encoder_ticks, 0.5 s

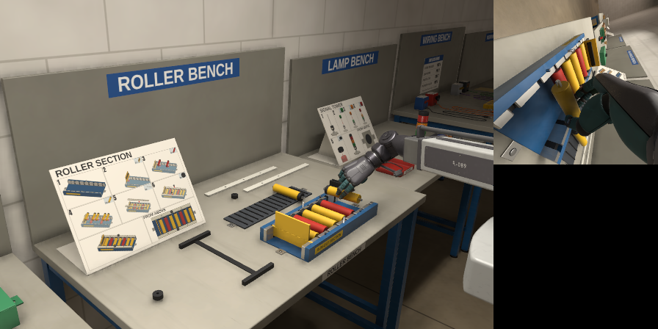R joints 24 82 52 49 -77 -138, 624 -101 82, 56 2 -83, -4 100 0, 25, tips 15 27 122, 23 68 123, 6 67 123, -8 29 65, -17 31 56. Torso joints 694. Base. Camera -115 1110 704, 66 -66 -35, -70 -71 1
2324,2977,52,2609,1171,475,25,15,27,122,23,68,123,6,67,123,-8,29,65,-17,31,56,694,0,0,2048

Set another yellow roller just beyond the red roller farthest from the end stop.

2329,2971,50,2606,1169,470,10,18,59,108,21,51,118,6,50,117,-8,29,63,-16,31,57,694,0,0,2048
